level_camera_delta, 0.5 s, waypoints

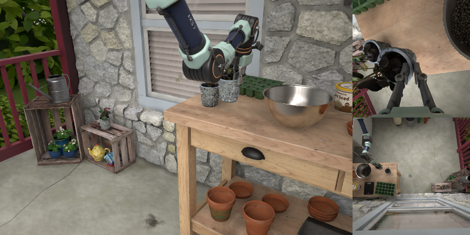R 240 328 1153, 0 94 35, 59 29 -76, 12. Base. Camera 1378, -1 39 92, 100 3 0

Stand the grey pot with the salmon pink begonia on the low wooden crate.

R393474453499500501488 B500500500
